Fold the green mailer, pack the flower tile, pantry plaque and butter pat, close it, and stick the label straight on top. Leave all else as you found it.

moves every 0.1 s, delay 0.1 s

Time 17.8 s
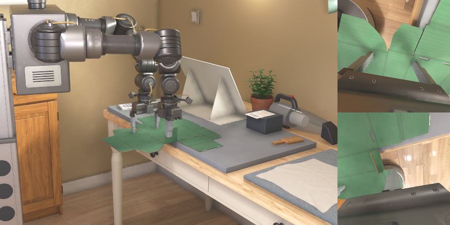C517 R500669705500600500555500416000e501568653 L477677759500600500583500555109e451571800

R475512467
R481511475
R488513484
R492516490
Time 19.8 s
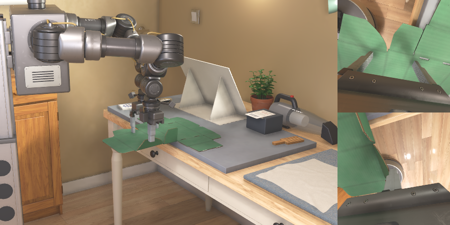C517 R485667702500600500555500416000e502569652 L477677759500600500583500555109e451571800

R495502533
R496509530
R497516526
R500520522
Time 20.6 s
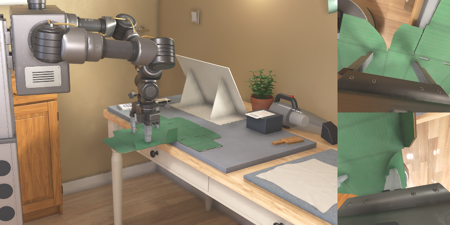C517 R481677718500600500555500416000e495577668 L477677759500600500583500555109e451571800

R501508502
R501504502
hold
hold
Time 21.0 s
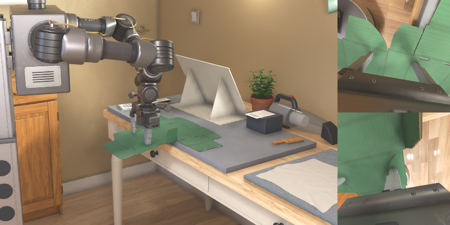C517 R481679718500600500555500416000e495578668 L477677759500600500583500555109e451571800

hold
R503484495
R504468486
R504467472500502500500
R499479463500506500500
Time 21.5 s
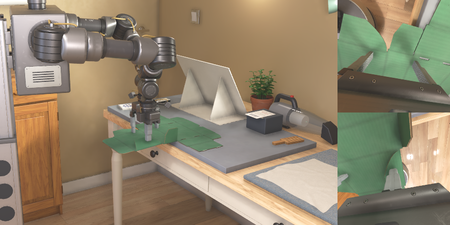C517 R482670715500600500555500416000e498571662 L477677759500600500584500555109e451571800

R491489461500521501500e512492466
R482496465500536501500
R474501471499545501500
R468504477499548501500e501503496
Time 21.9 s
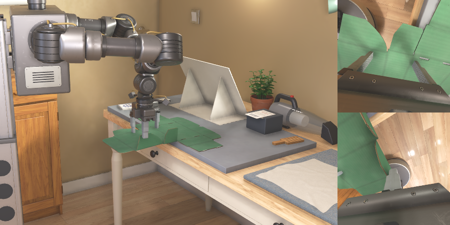C517 R477666700501600501523501403000e502571650 L477677759500600500583500555109e451571800

R465507489499548501500e496504513
R464509503499547500500e492509526
R461512511499548501500e487511536
R463512514500547501500e485508538
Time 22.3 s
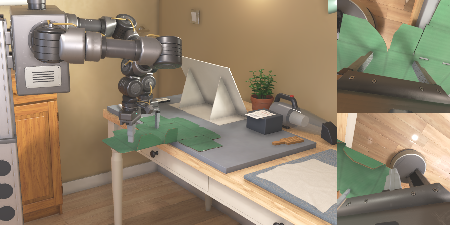C517 R462669696501600500457500410000e499574659 L477677759500600500583500555109e451571800

R468512512500540500500
R473512510500531500500
R482515507500518501500
R491519504500507501500
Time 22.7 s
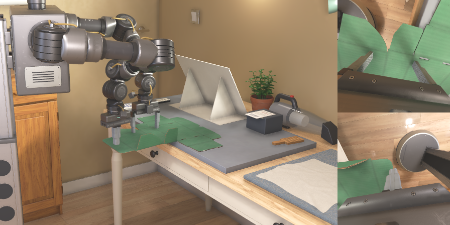C517 R448673701501600500418501443000e493580670 L477677759500600500583500555109e451571800

R498521502
R501520502
R504514503
R507506504
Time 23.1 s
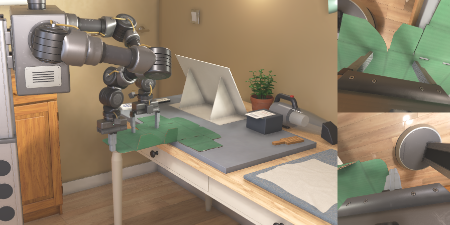C517 R447681701500600500416500445000e492586670 L477677759500600500583500555109e451571800

R507501504
R505500503
R505497503
R504494503
